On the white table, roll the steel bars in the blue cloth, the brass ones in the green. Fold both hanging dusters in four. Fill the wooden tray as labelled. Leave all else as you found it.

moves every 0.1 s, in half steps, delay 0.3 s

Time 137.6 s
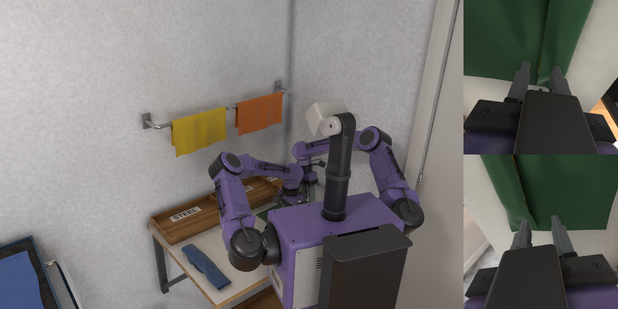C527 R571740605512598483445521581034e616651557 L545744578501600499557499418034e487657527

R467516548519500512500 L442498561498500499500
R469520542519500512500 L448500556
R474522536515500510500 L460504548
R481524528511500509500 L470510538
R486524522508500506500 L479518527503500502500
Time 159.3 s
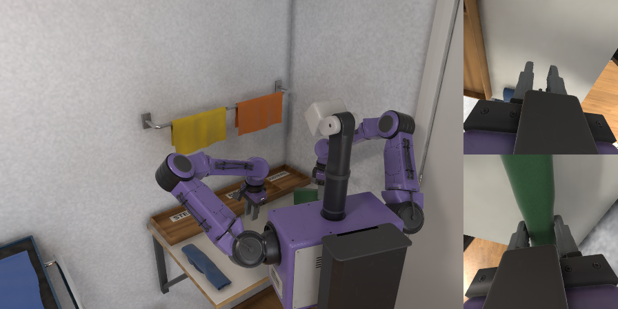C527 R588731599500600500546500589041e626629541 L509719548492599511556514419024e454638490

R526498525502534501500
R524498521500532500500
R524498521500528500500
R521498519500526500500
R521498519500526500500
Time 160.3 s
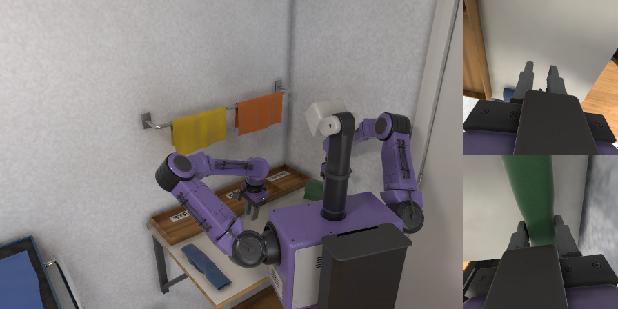C527 R598732609500600500581500559041e624632544 L509719549492599511556514419024e454638490

hold
R492498494
R486502489
R478506486
R476508481
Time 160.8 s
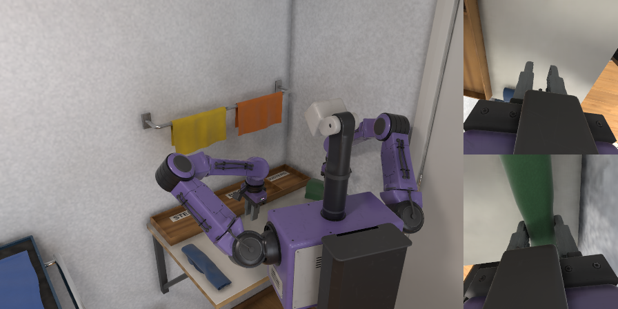C527 R599733609500600500582500558041e624632544 L509719548492599511556514419024e454638490

R475508483
R475510480499500502500
R474510482
R472512481
R470514479
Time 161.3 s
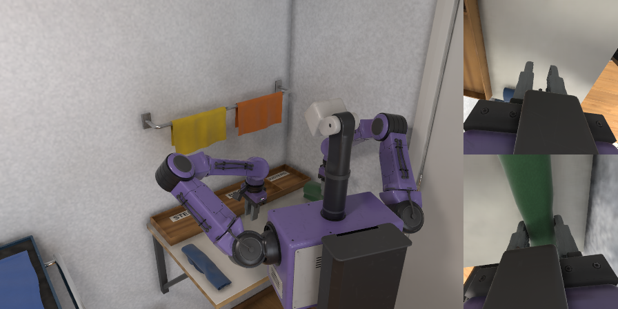C527 R594735607500600500582499558041e621631543 L509719548492599511556514419024e454638490

R470514477
R470516477
R470518477
R472520478
R470520479
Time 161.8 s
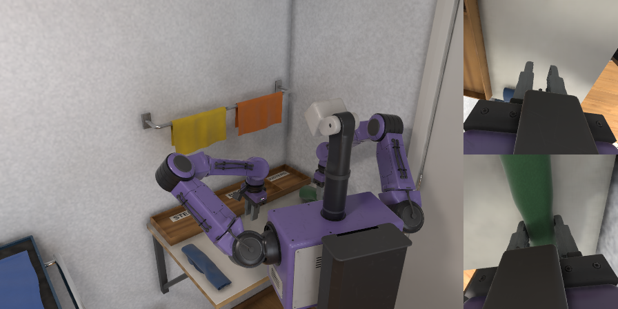C527 R589739603500600500582500558041e618632544 L509719548492599511556514419024e454638490

R474520482
R476520481
R481518485
R483516486
R486514489
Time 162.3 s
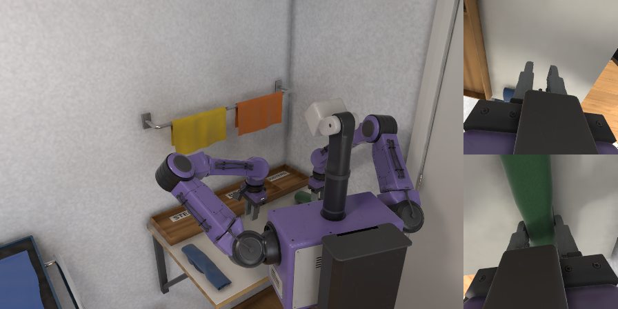C527 R583744599500600500582500558041e613633544 L509719548492599511556514419024e454638490

R487514490
R491508493
hold
hold
hold
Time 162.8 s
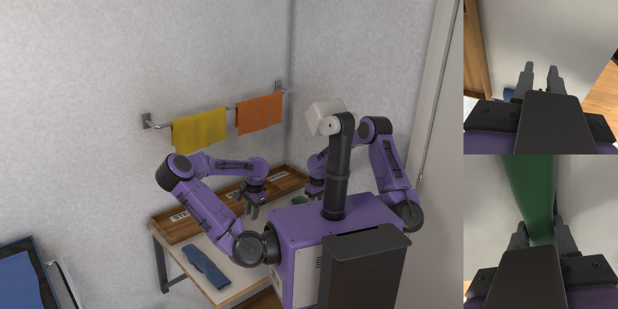C527 R579748596500600500582500558041e611634545 L509719548492599511556514419024e454638490

hold
hold
R500500497
R500502497
hold
R498502499
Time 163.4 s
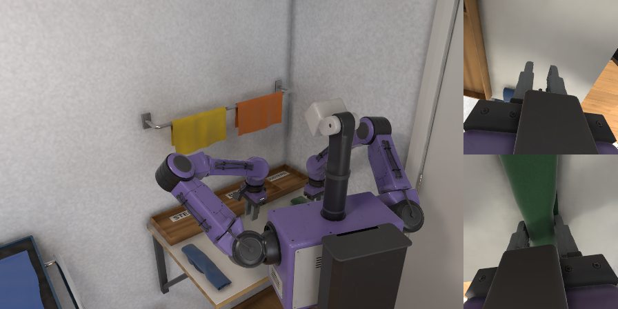C527 R579748596500600500582500558041e610634545 L509719548492599511556514419024e454638490

hold
hold
R500496500
hold
hold
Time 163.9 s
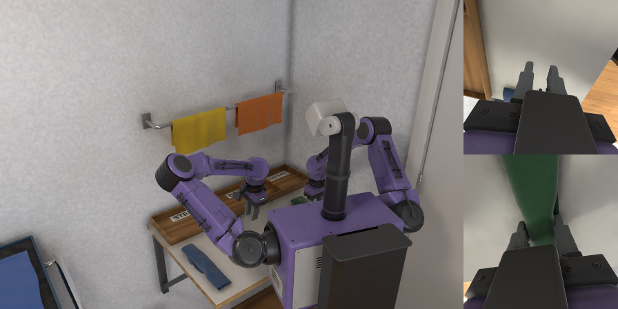C527 R579748596499600500582501558041e610634545 L509719548492599511556514419024e454638490

hold
R500496500
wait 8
R500500500500500500528
hold
R501500498
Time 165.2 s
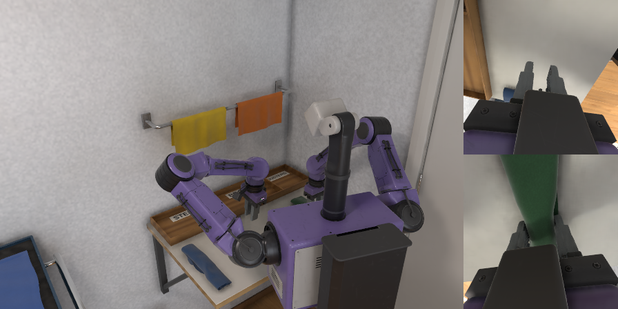C527 R579748596500600500582500558041e610634545 L509719548492599511556514419024e454638490

hold
hold
hold
R498492499
R498484499
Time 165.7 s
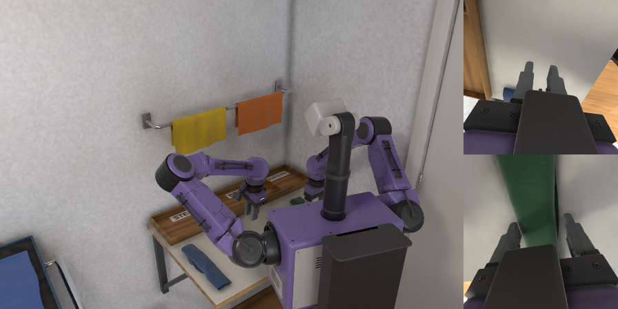C527 R579748596500600500582500558069e610634545 L509719548492599511556514419024e454638490

R497474500
R500468500
R500462500
R500458500501498498500
R498456499504490501500
R494454498509478502500
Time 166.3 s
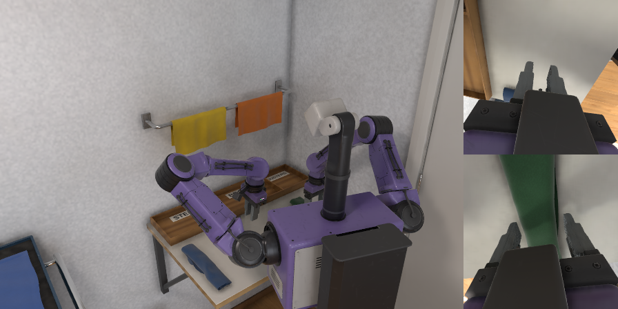C527 R579743596500600500582500558069e611632543 L509719548492599511556514419024e454638490

R485450493512466504500
R475448490512458504500
R466448486513456505500
R462450483512456504500
R459454481512460504500
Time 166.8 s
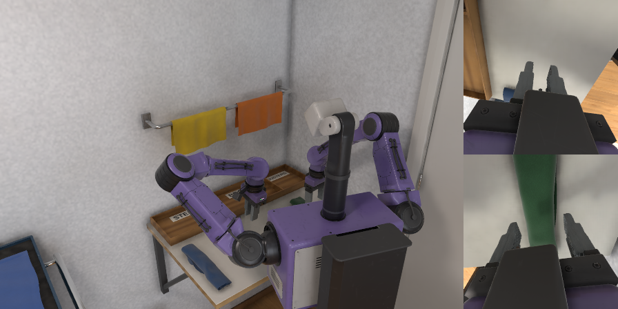C527 R577733595498600506572498570069e615626537 L509719548492599511556514419024e454638490

R460458479510464503500
R462464480510470503500
R465470483508474503500
R476480489506482502500
hold
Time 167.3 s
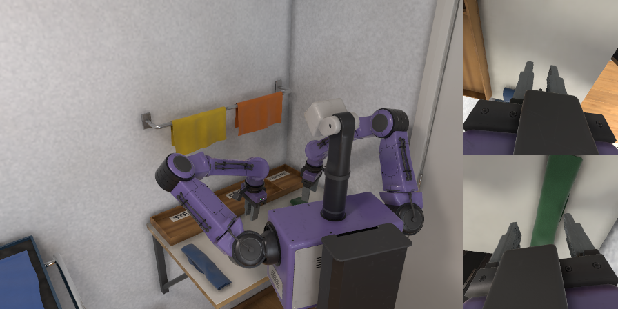C527 R570725591493599512551493586069e618622532 L509719548492599511556514419024e454638490

R497496498
hold
hold
R499480512503492500466 L507482521504500501512
R497460526507484501500 L516464541508500503500
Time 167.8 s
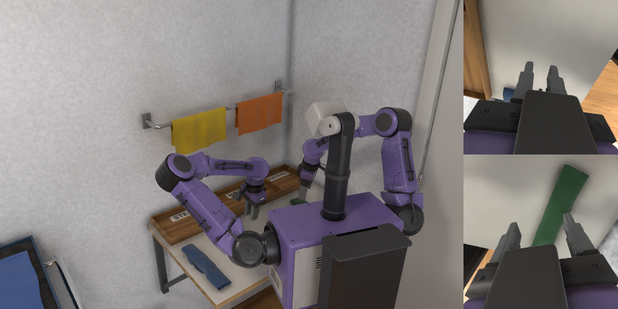C527 R566721590490598515542491590069e619621530 L509719548492599511556514419024e454638490

R498444539511476499500 L523446559509500505500
R498440542511472499500 L526442564508500506500
R497438543512470497500 L525440565509500507500
R494436543514470498500 L524440567509500507500e543482526
R493434545515468497500 L524438567511500506500
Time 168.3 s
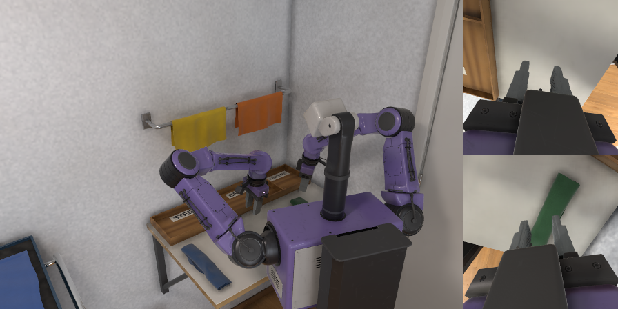C527 R565714594489598518532486594035e622621530 L512712556489598515556518419036e459635493

R493432545514468498500 L523438569511500506500
R493432548515468497500 L523436569512500507500
R493432548515466497500 L520434569512500507500
R490430548517466498500 L518432570512500507500
R487428549517464498500 L516430571512500507500e546494526
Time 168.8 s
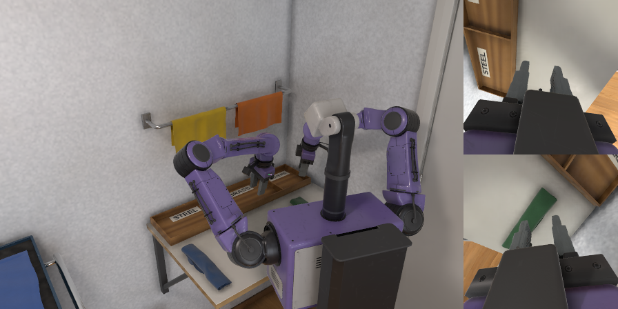C527 R564700604486596525510477597035e626622531 L517700570485596521555526421036e468631498

R486426550517464498500 L513430571514500508500e547496527
R486428550517462498500 L511430570513500510500e546498526
R485428552517462498500 L507430569513500510500e548498523
R482426552521464499500 L505428568515500510500e548498520
R481422556528472504500 L500426571523500516500e547496514
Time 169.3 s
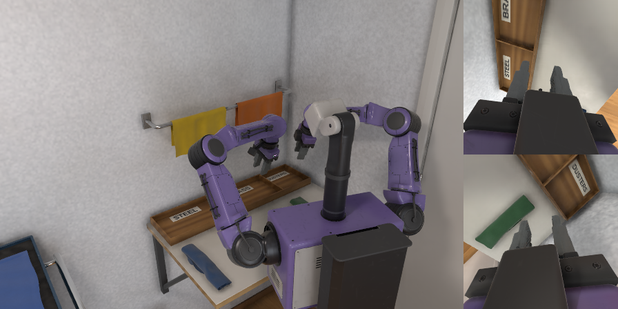C527 R562686614480593531485466593035e628624535 L520685585479593529553536423036e478629504

R479420560535480510500 L496422573532500520500e545494510
R476416560542488515500 L493418573537500524500e545494507
R476418560545490517500 L492418572540500526500e543496506
R474418559545492517500 L491420569539500525500
R476422557544492519500 L489424565537500527500
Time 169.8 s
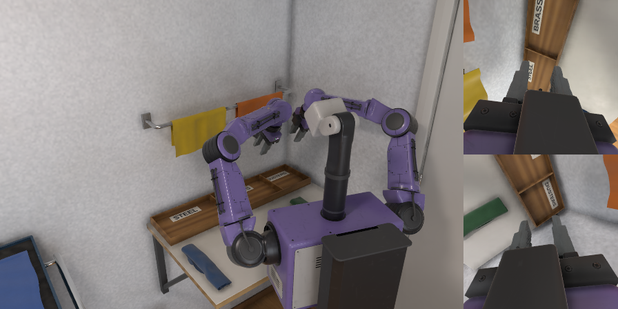C527 R557668627469583547469445578035e628626537 L520668601468583546547556432036e488629507

R475428554540492516500 L489428563536500526500
R476432550538492517500 L487432559534500524500
R479436547536492516500 L488436554532500520500
R479440542534494514500 L487440549530502521500
R480446538533494513500 L485444544528500519500
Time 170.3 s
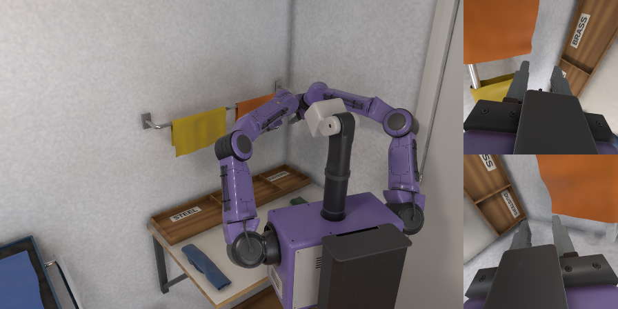C527 R553654637458564564472424558035e629627537 L518654613456564562537577447036e497629509

R480450535530494513500 L486448540526500518500e514506508
R480454532527494511500 L486452537525500517500
R482456532524494511500 L487456533523502516500
R482460529524496511500 L487458530522502514500
R485464526523496510500 L487462526520500513500
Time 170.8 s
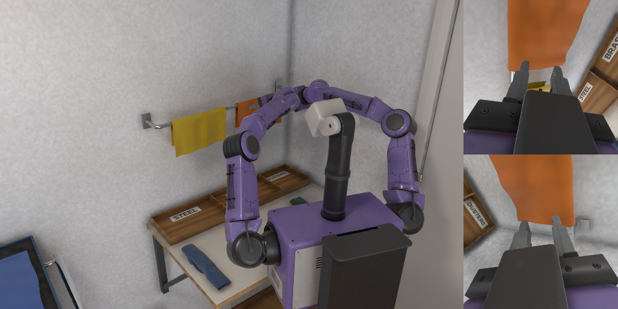C527 R549643645450544574478410539035e628628539 L515643622448545573526589463036e502630510

R489472517 L491474518515500510500
R495484509510498503500
L498496503
L498498499
R501500498500500500500
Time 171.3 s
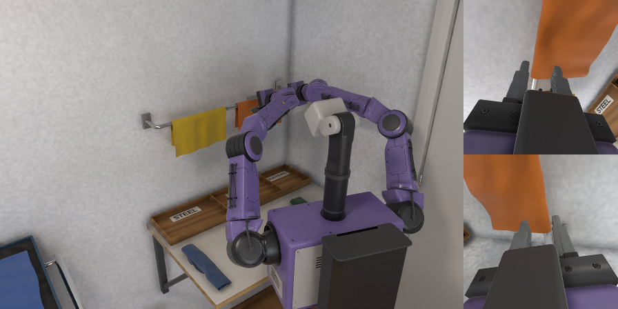C527 R546636650446531578482405525035e626629541 L513636627446531578518595475036e503630511

hold
hold
R495502506 L495502506
R489506514 L490506513
R484508520 L484508520
R481512524 L482512526
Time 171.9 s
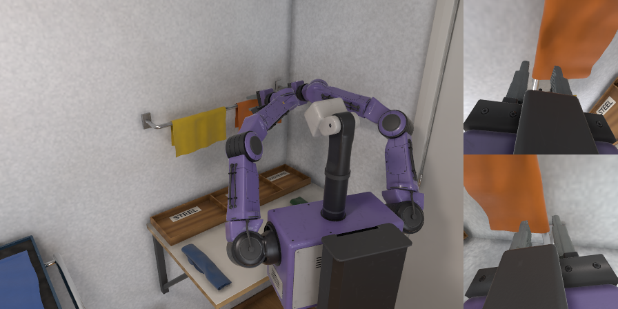C527 R546636650445531578482405525035e627629541 L513636627446531578518595475036e503630511

R481510528 L481512528
R481510528 L482512529
R481510528 L481510528
R481510528 L481510528
R481510524 L481510524
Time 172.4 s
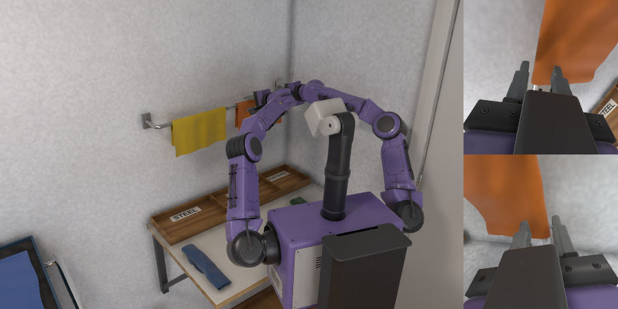C527 R543638655445531578482405525035e622634546 L510638632445531578518595475036e503634514

R485508519 L485508519
R491506511 L491504511
L496500505
hold
R500498500
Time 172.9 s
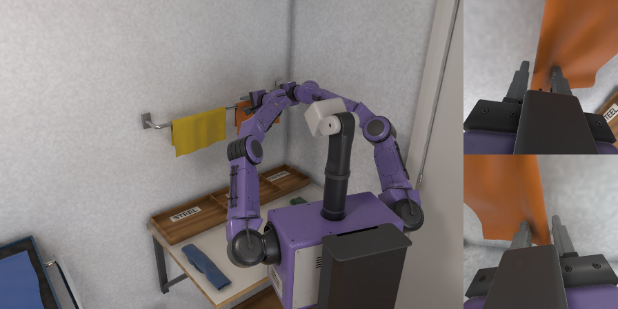C527 R539640660445531578482405525035e616638550 L506640637446531578518595475036e504637518

hold
hold
R500500500
hold
hold
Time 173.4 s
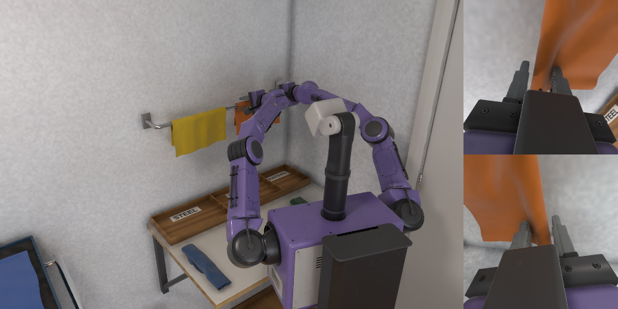C527 R539640660445531578482405525035e616639550 L506640637446531578518595475036e504638518

hold
hold
hold
hold
hold
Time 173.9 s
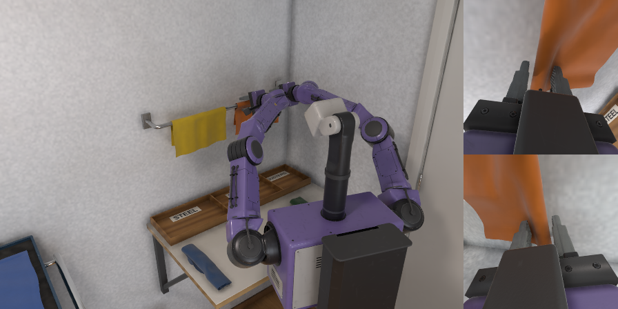C527 R539640660445531578482405525035e616639550 L506640637446531578518595475036e504638518

hold
hold
hold
hold
hold
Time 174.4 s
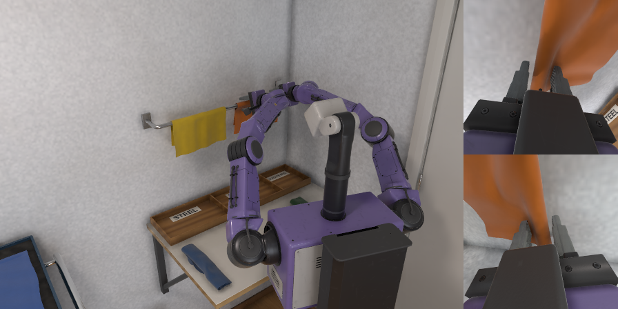C527 R539640660445531578482405525035e616639550 L506640637446531578518595475036e504638518

hold
hold
hold
hold
hold
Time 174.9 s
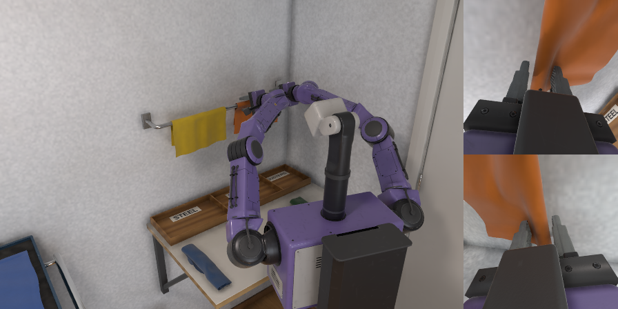C527 R539640660445531578482405525035e616639550 L506640637446531578518595475036e504638518

hold
hold
hold
hold
hold
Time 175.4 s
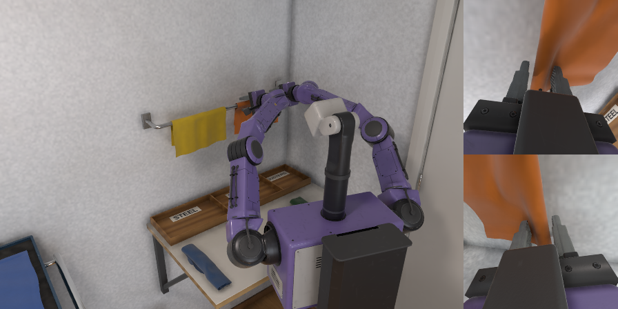C527 R539640660445531578482405525035e616639550 L506640637446531578518595475036e504638518

hold
hold
hold
hold
hold
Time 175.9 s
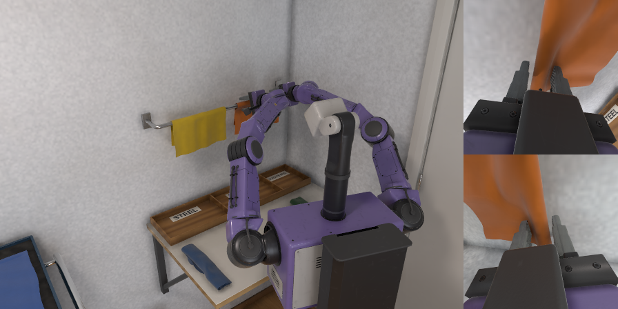C527 R539640660445531578482405525035e616639550 L506640637446531578518595475036e504638518

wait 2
R500500500500500500497 L500500500500500500497
hold
R500500500500500500497 L500500500500500500497
hold
R500500500500500500497 L500500500500500500497
hold
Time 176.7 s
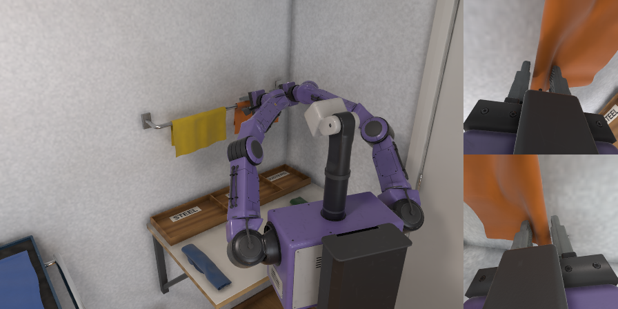C527 R539640660445531578482405525029e616639550 L506640637446531578518595475031e504638518

R500498500500500500497 L500500500500500500497
hold
R498500499500500500497 L501500498500500500497
hold
R501500498500500500497 L500498500500500500497
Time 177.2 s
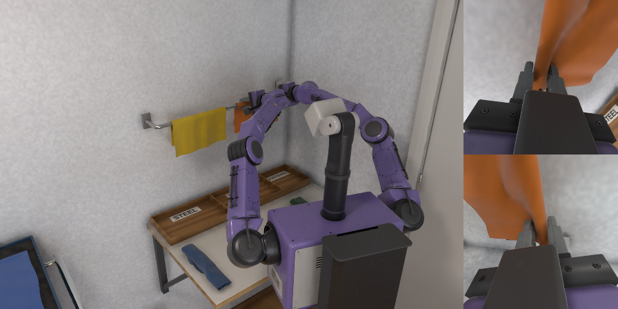C527 R539640660445531578482405525023e616639550 L506640637446531578518595475025e504638518

R500500500
R500502500500500500497 L500500500500500500497
hold
hold
hold
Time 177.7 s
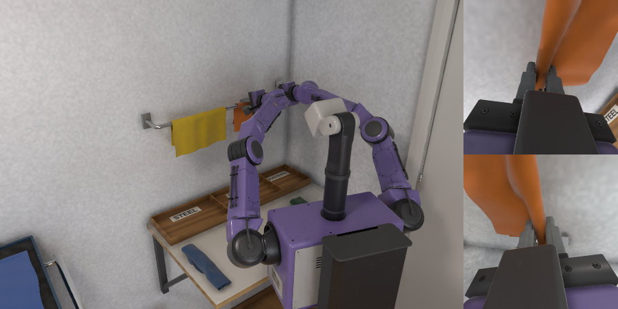C527 R539640660445531578482405525018e616639550 L506640637446531578518595475019e504638518

hold
hold
hold
hold
hold
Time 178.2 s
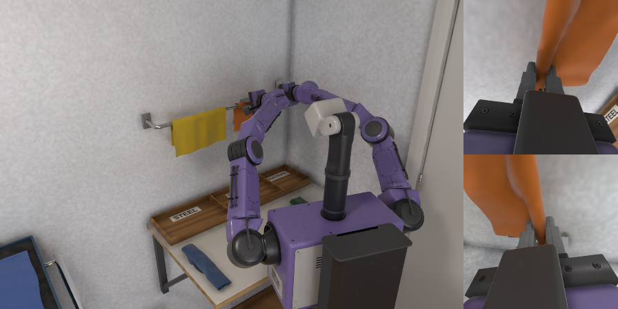C527 R539640660445530578482405525018e616639550 L506640637446530578518595475019e504638518

R501500498 L501500498
R504500495 L502500497
R505500494 L505498494
R506498492 L506498492
R507498491 L507496491
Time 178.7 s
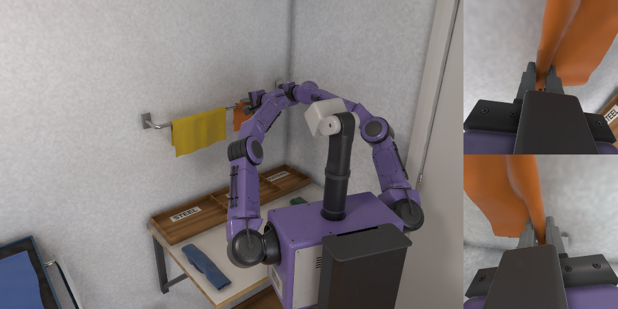C527 R539640660445530578482405525018e616638550 L506640637446530578518595475019e504637518

R507498491 L507496491
R507498491 L507496491
R507498491 L507496491
R507498491 L507496491e494500498
R507498491 L507496491e494500498
